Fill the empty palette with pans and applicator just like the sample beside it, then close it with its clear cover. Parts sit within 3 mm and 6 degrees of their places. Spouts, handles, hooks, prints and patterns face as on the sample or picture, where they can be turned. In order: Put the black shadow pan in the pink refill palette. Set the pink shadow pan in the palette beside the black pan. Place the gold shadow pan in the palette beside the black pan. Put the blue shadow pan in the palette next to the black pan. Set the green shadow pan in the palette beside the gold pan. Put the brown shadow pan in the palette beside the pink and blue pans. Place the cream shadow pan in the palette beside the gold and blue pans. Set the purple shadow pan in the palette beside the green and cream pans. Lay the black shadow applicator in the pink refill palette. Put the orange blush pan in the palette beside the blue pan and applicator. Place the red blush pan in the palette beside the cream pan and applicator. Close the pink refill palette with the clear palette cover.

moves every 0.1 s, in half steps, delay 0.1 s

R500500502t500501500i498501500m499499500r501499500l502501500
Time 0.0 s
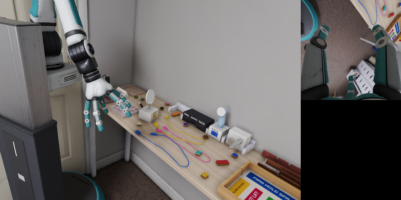C525 R473602420542590490536473411158t500410647i585472647m553573647r447573647l415472647e402467473

Rt500503500i495502501m497495501r503495501l505502501
Rt500526507i484505505m490486505r510486505l516505505
Rt500527507i484505505m490486505r510486505l516505505
Rt500527506i484505504m490486504r510486504l516505504
Rt500515501i483505502m490486502r510486502l517505502
Rt500509500i483505502m490486502r510486502l517505502
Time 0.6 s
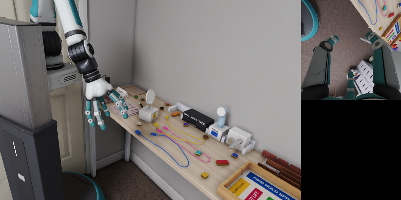C525 R473602420542590490536473411118t500440654i567478652m541557652r459557652l433478652e402467473

Rt500506499i483506501m490486501r510486501l517506501
Rt500507499i486505500m490486500r510486500l516506500
Rt500508498m490486499r510486499l516506499
Rt500509497i494502499m490486498r510486498l516505498
Rt500509496i495502498m490486497r510486497l516505497
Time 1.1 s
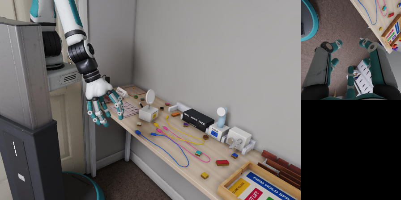C525 R473602420542590490536473411076t500452652i547485653m527536652r473536652l457486652e402467473

Rt500509495m491487496r510487496l515505496
Rt500507496i496501498m493490496r510487495l512504496
Rt500504498i496501498m495493497r509487495l508502497
Ri496501498r509487494
R500498502i496501498r509488493
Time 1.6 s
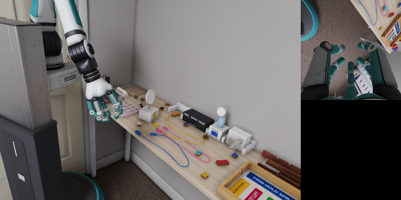C525 R473602420542590490536473411040t500463647i540487650m515521648r488517646l475492648e402467473

Ri496501497r509488492
Ri497501498r508489491
Rr508489491
R502498502r507490490
Rr507490489
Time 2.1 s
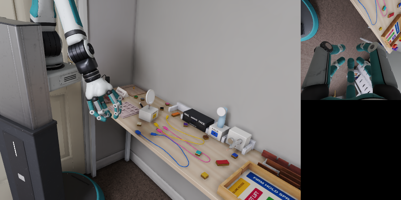C525 R473602420542590490536473411025t500463647i535488647m515520647r500500635l476492647e402467473

R500492502r507491489e500492500
R500480502r506491488e500482500
R500468500r506492488e500468500
R500458500r505493487e500460500
R500448502r505494488e495456505
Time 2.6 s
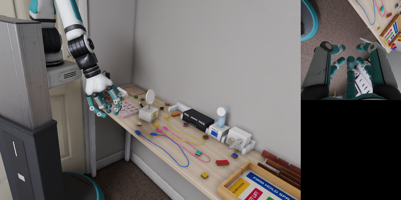C525 R473597420542590490536473411035t500463647i535488647m515520647r509487618l476492647e401463473

R500446502r503496490e493456507
R500454502r502498492e497458504
R500458500r501499494e500460500
R502462500r500500494e502460498
R502460502r500500495e502460498
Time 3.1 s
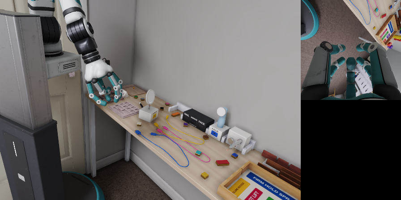C525 R473584420542590490536473411040t500463647i535488647m515520647r513482604l476492647e400452474

R500458502r500500495e500458500
R500456502r500500495e500458500
R500458502r499500495e500458500
R500460502r499501495e502458498
R500460502r499501496e502458498
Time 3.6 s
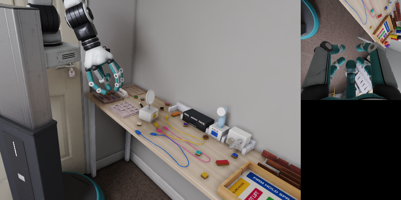C525 R473573421542590490536473411039t500463647i535488647m515520647r513482596l476492647e400440474

R500456500e500458500
R500456500r500500499e500458500
R500458502e502458498
R502466502e507458495
R502476502e509468491
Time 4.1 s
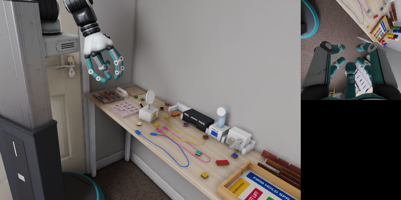C525 R473562420542590490536473411039t500463647i535488647m515520647r512483593l476492647e401429474

Re505484495
R500496502
hold
hold
R500498502
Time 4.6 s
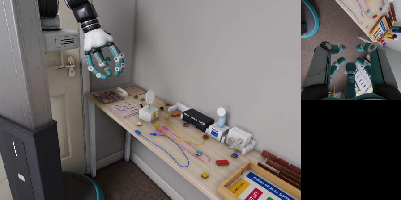C525 R473560420542590490536473411039t500463647i535488647m515520647r512483593l476492647e402425473

hold
B499497500
B498492500
B497485500
B496477500
B494470500
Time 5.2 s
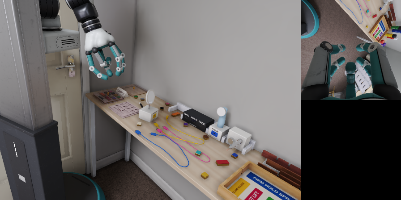C525 R475559419543590490536473411039t500463647i535488647m515520647r512483593l476492647e404425471

B493464500
B492460500
B491455500
B490451500
B489448500
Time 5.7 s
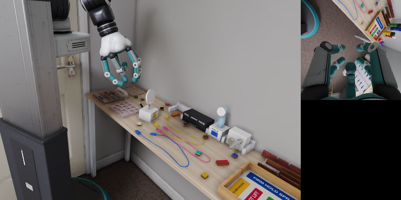C525 R491560406542590490536473411039t500463647i535488647m515520647r512483593l476492647e420425459

B488447500
B488445500
B489445500
B489445500
B489447500
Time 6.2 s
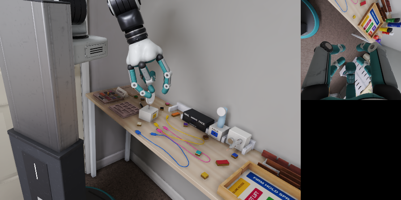C525 R514560387542590490536473411039t500463647i535488647m515520647r512483593l476492647e443425440

B490450500
B491453500
B491457500
B492462500
B494468500
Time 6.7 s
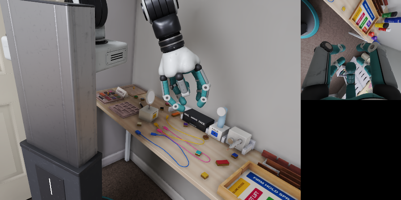C525 R536560370542590490536473411039t500463647i535488647m515520647r512483593l476492647e464425423

B495474500
B496481500
B497488500
hold
hold
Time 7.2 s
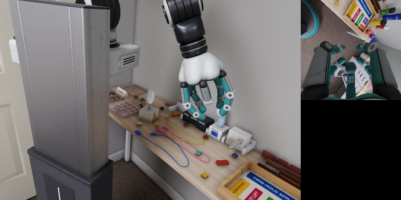C525 R546560362542590490536473411039t500463647i535488647m515520647r512483593l476492647e474425415

hold
hold
hold
hold
hold
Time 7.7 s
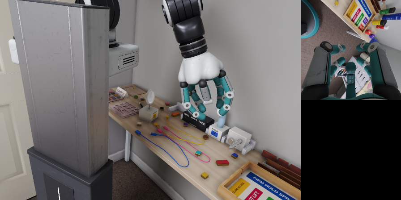C525 R546560362542590490536473411039t500463647i535488647m515520647r512483593l476492647e474425415

R503500505
R507500507500502500500
R511500510502504498500
R516502512502504498500
R520502515502504498500
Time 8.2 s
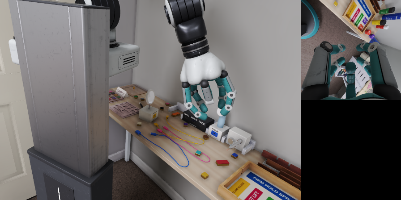C525 R547560363543590490535474410039t500463647i535488647m515520647r512483593l476492647e475425415

R524504519502506498500
R527504524504506499500
R531504526504508499500
R532506529504508499500
R536506533505510497500
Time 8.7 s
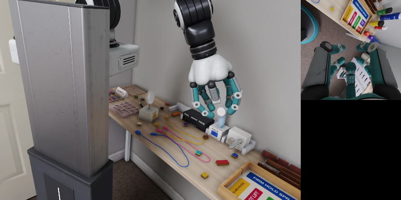C525 R554561368543590490529476407039t500463647i535488647m515520647r512483593l476492647e478425415

R539506538506510497500
R541508542506510497500
R542508546506512497500
R541508552506514497500
R542510558508514497500
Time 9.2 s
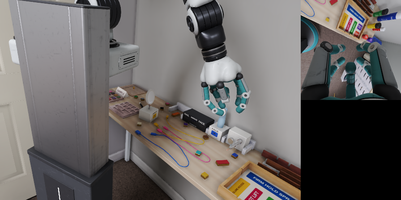C525 R564564378544589491519480404039t500463647i535488647m515520647r512483593l476492647e484427416

R542510562509514495500
R544510565509514495500
R541510570509514495500
R538510576509516495500
R535512580510516497500
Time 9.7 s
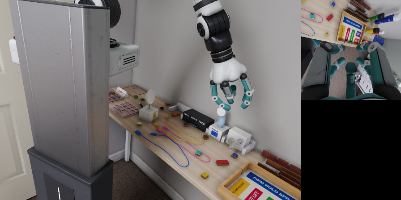C525 R576567395546588491505487401039t500463647i535488647m515520647r512483593l476492647e492429419

R535512586511516495500
R530514589511516495500
R524514592511518495500
R519514594511518495500
R517514597511518495500
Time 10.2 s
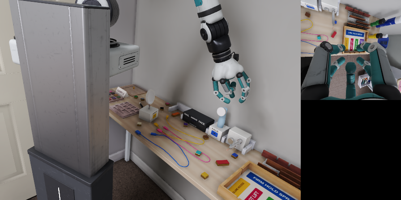C525 R585572418547588492489496401039t500463647i535488647m515520647r512483593l476492647e500432427

R510516600511518495500
R504516602511518495500
R498516601513516494500
R492516600513516494500
R486518601511518495500
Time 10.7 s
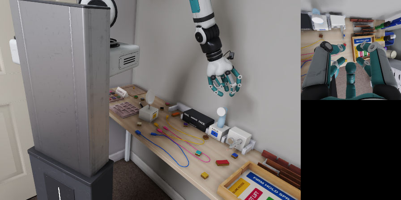C525 R587577445550586492472507404039t500463647i535488647m515520647r512483593l476492647e505435439

R480516600511518495500
R474516597511516493500
R471518593511516493500
R465518590511516495500
R462516588511516495500
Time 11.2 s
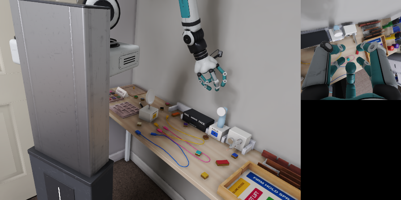C525 R582582472553585492458518411039t500463647i535488647m515520647r512483593l476492647e506439454

R456516585511516493500
R453516578511516493500
R451514574513514494500
R450514570511512493500
R447514565511512493500
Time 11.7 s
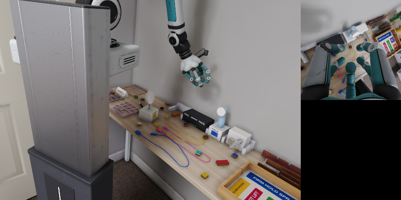C525 R571587495556582492446529421039t500463647i535488647m515520647r512483593l476492647e503444469

R445514559511512495500
R446512553511512495500
R449512549509512493500
R449512546509510493500
R450510542509508495500
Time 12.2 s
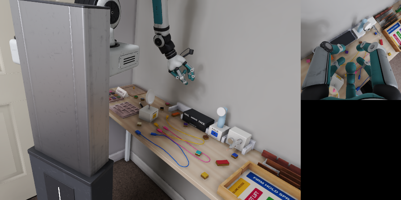C525 R557590511560580492439539431039t500463647i535488647m515520647r512483593l476492647e495448481

R451508534509508495500
R453508530509508495500
R458508527509508495500
R460506525507506495500
R465504521506506497500
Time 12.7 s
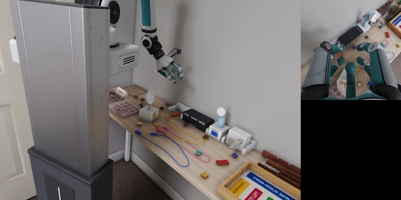C525 R544593521564577494436548439039t500463647i535488647m515520647r512483593l476492647e488451489

R468504516506506497500
R472504512505504497500
R477504509505502497500
R481504507504502499500
R485502504502502498500
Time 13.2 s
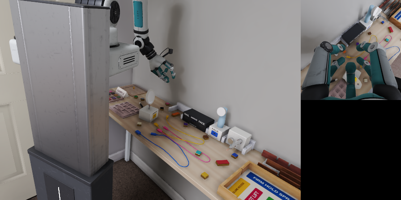C525 R535595526566575495436553444039t500463647i535488647m515520647r512483593l476492647e482453493

R490500503502502500500
R494498499502502500500
hold
hold
hold
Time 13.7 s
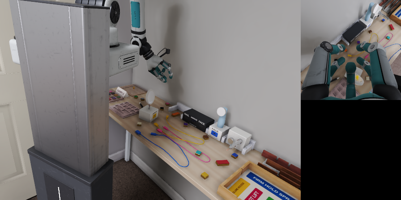C525 R533595527567574495435554446039t500463647i535488647m515520647r512483593l476492647e480454494

hold
hold
R503498494
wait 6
R501504506500500502500
R503512519499500504500
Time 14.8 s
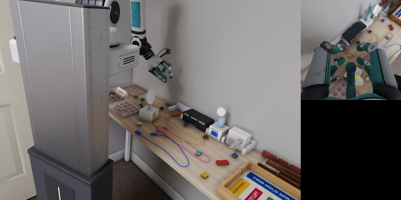C525 R533595527567574495435554446039t500463647i535488647m515520647r512483593l476492647e480454494

R509522538501500508500
R511534552502500512500
R513546566502500514500
R513556570502500516500
R509564566502500514500
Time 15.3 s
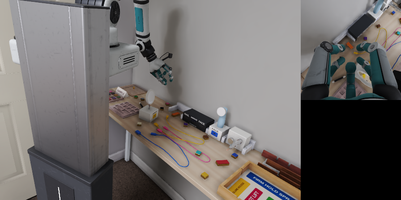C525 R535605541559581495430548447039t500463647i535488647m515520647r512483593l476492647e483461499

R507570555502498514500
R504576541502498512500
R502580531503500510500
R497584520503500508500
R496584512503500506500
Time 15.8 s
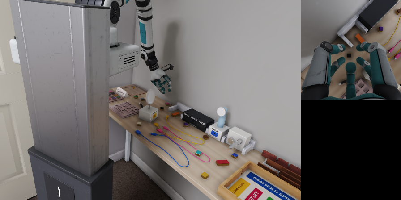C525 R536625554549587495425540447039t500463647i535488647m515520647r512483593l476492647e488480508

R497576504
R500564500502500502500
R500546500
R500530498
R500516498
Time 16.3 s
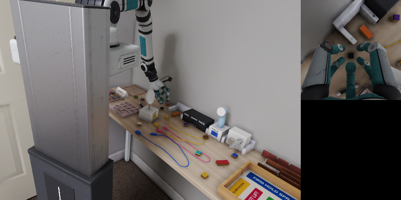C525 R535643555547588496424538448039t500463647i535488647m515520647r512483593l476492647e490497512

hold
R500500498
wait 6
R503512496500498500500
R507526495
R507534495
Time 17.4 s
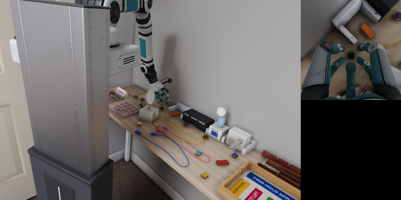C525 R535646556547588496424538447039t500463647i535488647m515520647r512483593l476492647e490500512

R504534499
R503530496
R501520496
R500508498
hold
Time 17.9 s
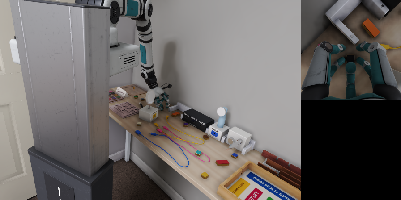C525 R536654555547588496424538447039t500463647i535488647m515520647r512483593l476492647e491508513

hold
Rm496495499l506502499
hold
hold
hold
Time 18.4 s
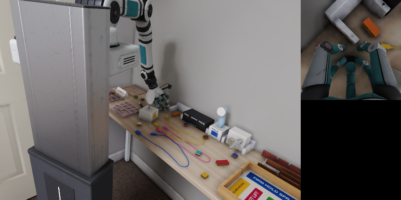C525 R536655555547588496424538447036t500463647i535488647m512516647r512483593l481493647e491509513

hold
Rm499499500l502501500
Rl503502500
Rm498498500l504503500
Rm497498500l505503500
Rm497497499l505503499
Rl504503497
Rm496497497l502502497
R500498498l498501499
R496492501500498500500
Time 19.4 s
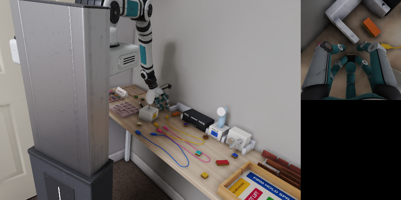C525 R536654555547588496424538447035t500463647i535488647m511515647r512483593l483494647e491509513

R485484506500492500500
R466478513500484500500m501501500l503500499
R447476521500476500500m502501501l506500498
R430480525500470500500m503502501l508500496
R422484522500466500500l508501496
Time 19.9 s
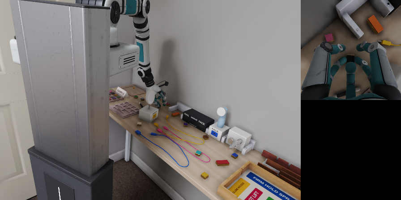C525 R529651559547588501431538439035t500463647i535488647m511515647r512483593l481494647e486504514

R419486515500464500500l506502496
R418488509500464502500m498498499l502503498
R419490501502464502500
R418492493502464500500
R418496483500464500500
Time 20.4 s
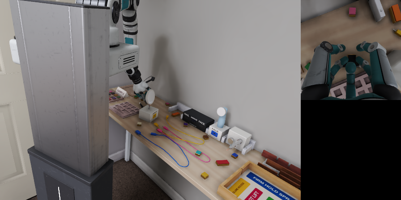C525 R507648563544588517454538420037t500463647i535488647m514517648r512483593l486495644e474497516

R420500477500464500500
R429502474500468502500
R439506473500472502500
R455510478500480500500
R472512482500488500500
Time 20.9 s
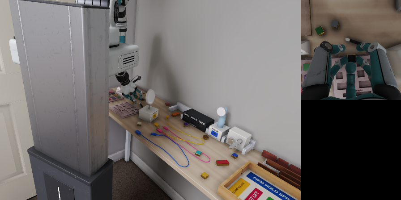C525 R487648559537588529481538409037t500463647i535488647m513517648r512483593l486495644e463494516

R487508490502494500500
R497504494
hold
hold
R500498498
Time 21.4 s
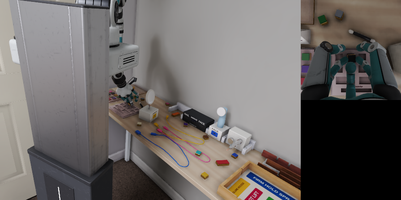C525 R483650556535588532486539409037t500463647i535488647m513517648r512483593l486495644e461495517

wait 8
R500496498498500500500
R500494500498500498500
R499494504497502494500
R498496502495504489500
R498498502495504491500
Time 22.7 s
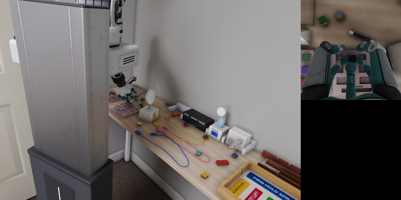C525 R483650557538587530487537408037t500463647i535488647m513517648r512483593l486495644e459495517

R498498500497504494500
R500498498
R500500498
hold
hold
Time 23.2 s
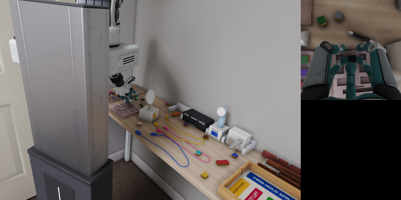C525 R482650557543586527486536408037t500463647i535488647m513517648r512483593l486495644e457496517

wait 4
R500500498499500496500
R500502498497500494500
R500506498497500494500
R500506498497500494500
R500504498
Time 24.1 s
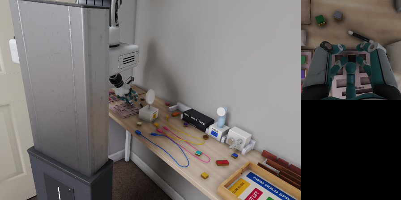C525 R482651558546585525488534407037t500463647i535488647m513517648r512483593l486495644e455498517

R498502498499500496500
hold
R500500498
hold
hold
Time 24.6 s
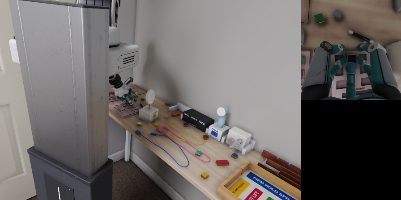C525 R482652558548584524489533406037t500463647i535488647m513517648r512483593l486495644e454500517

hold
Rm500499500l493498500
Rm500499500
Rm500501500l493498500
Rl493498500
Rm501502499l496499501
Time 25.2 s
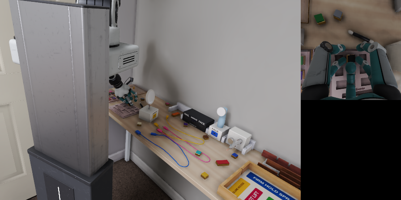C525 R482652558548584524489533406037t500463647i535488647m513517648r512483593l479493644e454500517

Rm501502499l498500502
Rm501502499l500500502
hold
hold
R501490496m500501500
R501482496
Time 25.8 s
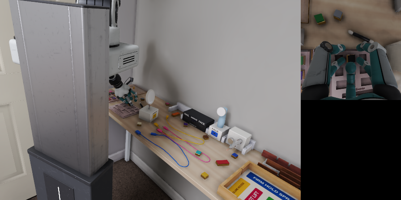C525 R482652558548584524489533406038t500463647i535488647m514519647r512483593l476492646e454500517

R500484498
hold
R502498498
hold
hold
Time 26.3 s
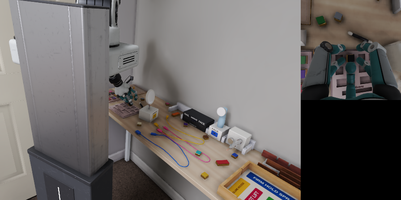C525 R482650558548584524489533406039t500463647i535488647m514520647r512483593l476492646e454498517

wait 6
R500492498500498502500
R498486502499498504500
R490482513501498510500
R483484522502498516500
R482490526503498521500
